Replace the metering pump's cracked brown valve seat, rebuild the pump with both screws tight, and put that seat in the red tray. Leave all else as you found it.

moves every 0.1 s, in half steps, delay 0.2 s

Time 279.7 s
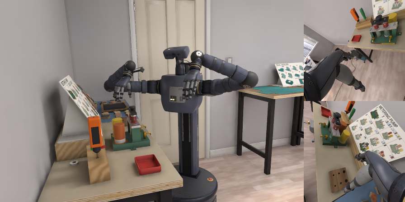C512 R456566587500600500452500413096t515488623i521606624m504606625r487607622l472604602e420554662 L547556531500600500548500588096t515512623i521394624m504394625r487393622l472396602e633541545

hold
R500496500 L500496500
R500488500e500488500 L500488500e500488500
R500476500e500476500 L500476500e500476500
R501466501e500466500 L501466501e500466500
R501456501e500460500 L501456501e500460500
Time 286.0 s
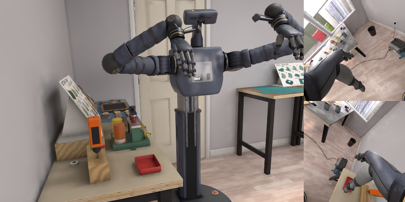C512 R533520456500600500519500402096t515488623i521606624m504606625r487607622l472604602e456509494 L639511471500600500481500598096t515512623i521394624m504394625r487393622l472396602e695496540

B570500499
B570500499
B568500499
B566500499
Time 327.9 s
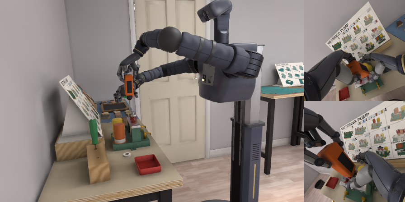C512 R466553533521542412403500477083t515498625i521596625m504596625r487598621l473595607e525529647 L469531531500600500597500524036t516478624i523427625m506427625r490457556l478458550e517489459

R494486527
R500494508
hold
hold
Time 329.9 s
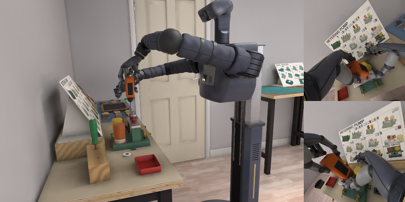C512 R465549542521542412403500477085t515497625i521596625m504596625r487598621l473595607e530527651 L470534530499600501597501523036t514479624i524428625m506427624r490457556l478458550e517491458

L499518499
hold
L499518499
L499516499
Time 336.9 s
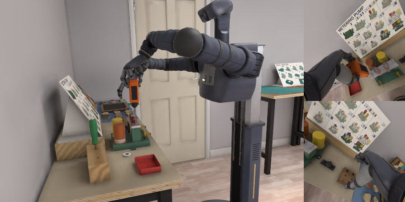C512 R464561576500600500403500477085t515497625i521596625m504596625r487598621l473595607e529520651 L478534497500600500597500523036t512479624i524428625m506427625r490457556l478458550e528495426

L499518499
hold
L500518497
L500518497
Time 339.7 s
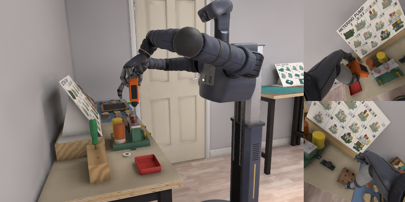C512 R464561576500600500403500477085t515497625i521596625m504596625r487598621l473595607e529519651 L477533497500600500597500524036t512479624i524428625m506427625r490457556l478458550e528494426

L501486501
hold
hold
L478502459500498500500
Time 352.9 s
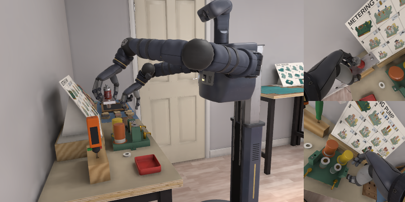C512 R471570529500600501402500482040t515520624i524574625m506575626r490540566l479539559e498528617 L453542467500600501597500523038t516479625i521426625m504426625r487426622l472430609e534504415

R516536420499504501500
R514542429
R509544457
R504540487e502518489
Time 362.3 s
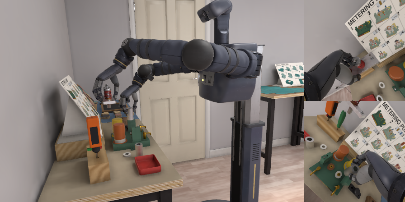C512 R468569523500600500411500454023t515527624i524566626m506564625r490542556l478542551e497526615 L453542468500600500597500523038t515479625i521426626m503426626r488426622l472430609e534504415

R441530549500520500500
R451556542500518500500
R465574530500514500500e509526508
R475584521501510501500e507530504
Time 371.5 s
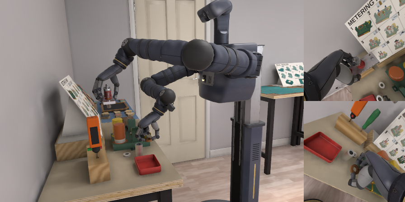C512 R491600479501600501403501478016t517525607i517567607m506545562r490543556l478542550e494545563 L453542468500600500597500523038t516479624i521426626m504426626r487426622l472430609e534504415

R500524503
R500512503
hold
R501502501
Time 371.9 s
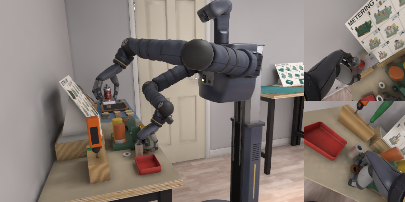C512 R489611479500600500403500477016t517525607i517567607m506545562r490543556l478542550e496550563 L453542468500600500597500523038t516479624i521426626m504426626r487426622l472430609e534504415

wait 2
R501500501t500503499i501496499
Rt501500500i500499500
Rt500498500i500501500
R501496501t499497500i499503500
R500478500t499496500i499504500
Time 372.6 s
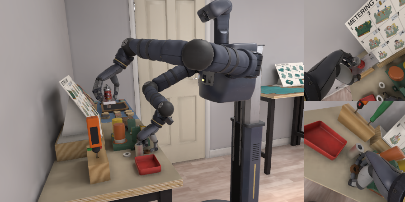C512 R489611479500600500403500477017t517525607i517568607m506545562r490543556l478542550e497550563 L453542468500600500597500523038t516479624i521426626m504426626r487426622l472430609e534504415

R496458499t499500500i500501500
R476454494t500496500i500505500m500499505r500499502l500499501
R451460488t500497500m500499506r500498506l501498505
R436474485i499504500m500500506r500498504l500498504e491472495
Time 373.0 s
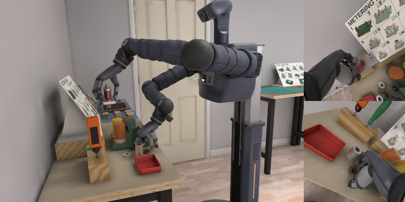C512 R489607479500600500403500477022t516521607i517571607m506545562r490543556l478542550e496549564 L453542468500600500597500523038t516479624i521426626m504426626r487426622l472430609e534504415

R431488483m500500506r500498506l501499506e494478492
R433502485m500499505r500499505e499492489
R440516486m500499504l501500504e504502487 Lt501470491i499518496r501506499
R464522492r500500502l500500502e505508491
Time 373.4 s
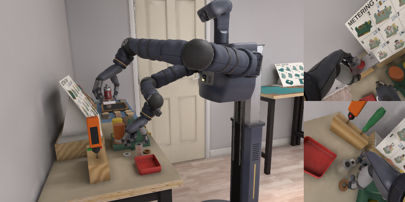C512 R475601476500600500403501477027t516518607i516576607m506544570r490541561l478539556e494543562 L453542468500600500597500523038t516479624i521426626m504426626r487426622l472430609e534504415

R490522499e504508496
R503516500r500500501
hold
hold
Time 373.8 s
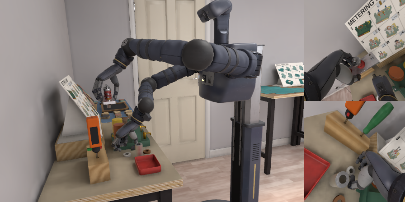C512 R467605474501600500403501477026t516518607i516576607m506543574r490540565l478539559e495544560 L453542468500600500597500523038t516479624i521426626m504426626r488426622l472430609e534504415

hold
R503516500
R504530498t500504500i500496500
R504526498t500505500i500495500
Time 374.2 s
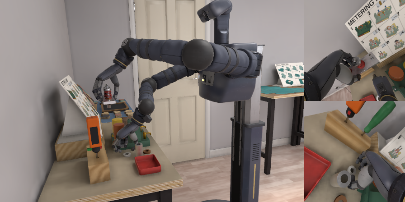C512 R467606474500600500403500477026t516518607i516576607m506543574r490540566l478539559e495545560 L453542468500600500597500523038t516479624i521426626m504426626r488426622l472430609e534504415

R503514500i501495500
Ri500495500
Ri500496501
Rt501501500i501496501
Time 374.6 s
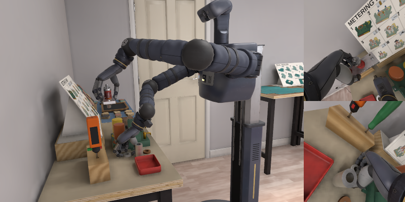C512 R467611473500600500403500477020t516523607i517571607m506543574r490540566l478539559e496547559 L453542468500600500597500523038t516479624i521426626m504426626r488426622l472430609e534504415

Rt500499500i500500501
Rt500501499i500498499r500500499
Rt500504498i500496498m500500497r500500497l501500497
Rt501506498i501495498
Rm500500497r500500497
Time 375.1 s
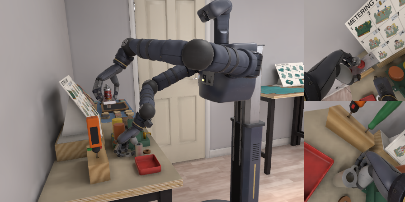C512 R468612473500600500403500477017t517523606i517568607m506543574r490540565l478539559e496547559 L453542468500600500597500523038t516479624i521426626m504426626r488426622l472430609e534504415

Rt501505499i501494499m500500497r500500497l501500498
Rm500500497l501500498
R500498500t500505499m500500497r500500497l500500498
R500486500m500500497l500500498
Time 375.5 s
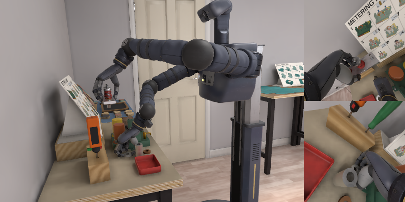C512 R468612473500600500403500477016t517525606i518567607m506544569r490540561l479539556e496548559 L453542468500600500597500523038t516479624i521426626m504426626r488426622l472430609e534504415

R503466503t500505498m500500497r500501497l500500498
R512434508499502501500e484468512
R522408512500504500500m500501497r500501498l500501498e481456515
R529396516500504500500e482454514
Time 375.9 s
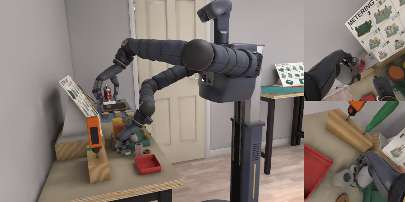C512 R468607474500600500403500477016t517525607i517567607m506544566r490541558l479539553e496546560 L453542468500600500597500523038t516479624i521426626m504426626r488426622l472430609e534504415

R533398520500506500500e484454515
R537402531500506500500r499501499l500501499
R536410544501508499500
R534428564501510499500
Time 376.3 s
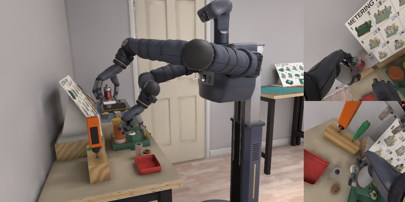C512 R475585477500600499402499481016t517525607i517567607m506545563r490541557l479540552e492536563 L453542468500600500597500523038t516479624i521426626m504426626r488426622l472430609e534504415

R532454583503510500500r500502499l500501500
R521488595501512499500e494498575
R507522596501512499500e500510581
R488556573501510499500e506526568
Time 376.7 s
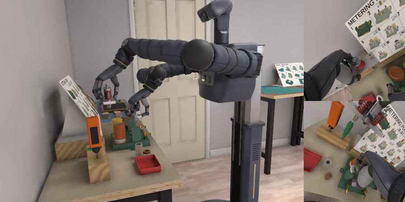C512 R482571492499600500401499488016t517525607i517567607m506545563r490543556l478542551e489531573 L453542468500600500597500523038t516479624i521426626m504426626r488426622l472430609e534504415

R471582544501510499500e511536545
R467596521500508500500e514544523
R471594508501504501500e513542512
R485568505501502501500e509530502
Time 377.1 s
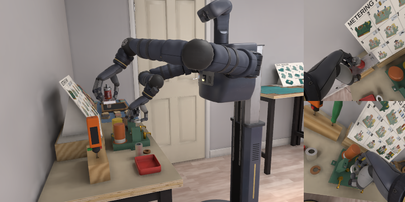C512 R478585506500600500400500496016t517525607i517567607m506545563r490543556l478542551e490536587 L453542468500600500597500523038t516479624i521426626m504426626r488426622l472430609e534504415

R496538502e506518500
R501516501e503508500
R503506500
hold
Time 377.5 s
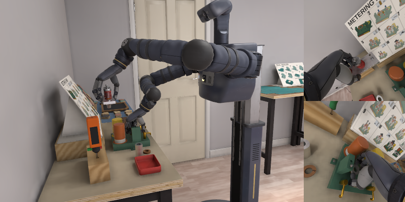C512 R474599507500600501400500497016t517525607i517567607m506545563r490543556l478542551e492543588 L453542468500600500597500523038t516479624i521426626m504426626r488426622l472430609e534504415

hold
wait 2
R500500503
R500504503
R501508501
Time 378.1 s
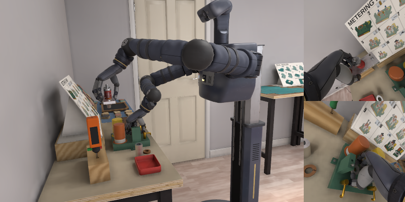C512 R475599507500600501400500497016t517525607i517567607m506545563r490543556l478542551e493543588 L453542468500600500597500523038t516479624i521426626m504426626r488426622l472430609e534504415

R501510501
R501510501
R501512501
R501512501
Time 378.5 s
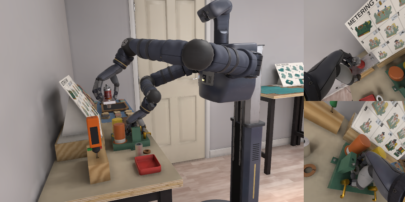C512 R475601507500600500400500497016t517525607i517567607m506545563r490543556l478542551e493544588 L453542468500600500597500523038t516479624i521426626m504426626r488426622l472430609e534504415

R501510501
R501510501
hold
R501502501
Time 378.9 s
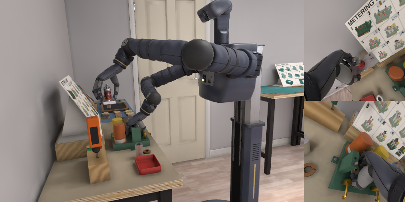C512 R474603507500600501400500497016t517525607i517567607m506545563r490543556l478542551e493545588 L453542468500600500597500523038t516479624i521426626m504426626r488426622l472430609e534504415

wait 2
Rt500503499i500496499
R501500501t500501500i500499500
Rt500499500i500501500
R501494501t500497500i500503500
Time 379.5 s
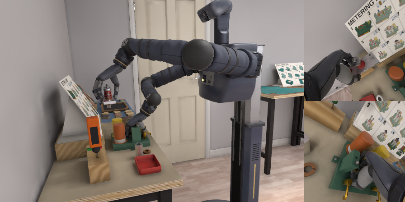C512 R475604507500600500400500497016t517525607i517567607m506545563r490543556l478542551e494546588 L453542468500600500597500523038t516479624i521426626m504426626r488426622l472430609e534504415

R501462501t500495501i500504500
R500426500t499495500i499505500m500499502r500499502l500499501e487462499
R500410500m500499506r500498504l501498503e484452499
R501410501r500496505l501498506e487454496
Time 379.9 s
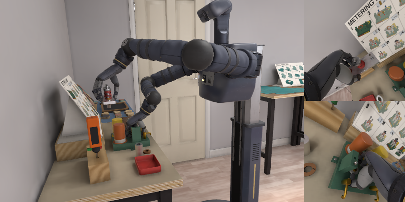C512 R475601507500600501400500497021t517522607i517571608m506545563r490543556l478542551e493545588 L453542468500600500597500523038t516479624i521426626m504426626r488426622l472430609e534504415

R501410501m500500506r500498506l500499503
R500416500m500500505r500500504l500500502
R501450501m500500504r500501503l500500502
R503484500m500500503r500500502
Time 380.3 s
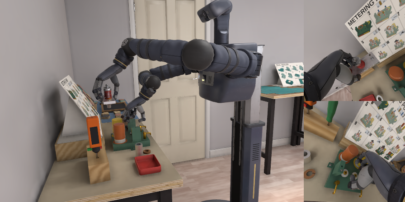C512 R474581507500600500400500497025t516519607i516574608m506543569r490540561l478540556e490534589 L453542468500600500597500523038t516479624i521426626m504426626r488426622l472430609e534504415

Rr500500502
Rr500500502l501500501
Rl501500501
hold
Rt500500501i500501502m500500501
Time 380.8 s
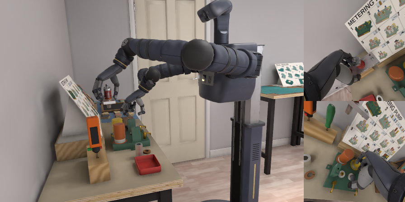C512 R474575507500600501400500497025t516519607i516574608m506543574r490540566l478540558e489532588 L453542468500600500597500523038t516479624i521426626m504426626r488426622l472430609e534504415

Rt501496508i500508510m500501511
Rt501486515i501519516m499514534
Rt501475515i505526513m499544546l500499501
Rt499476508m501557536
Ri506510500m501546514
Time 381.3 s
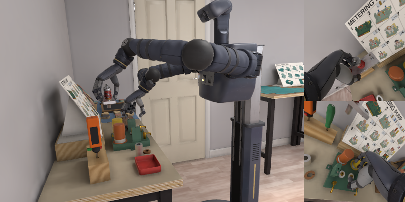C512 R474575507500600501400500497046t517509619i517590622m505550600r490540566l479540559e489532588 L453542468500600500597500523038t516479624i521426626m504426626r488426622l472430609e534504415

Rt498493498m501524501
Rt499497499
hold
hold
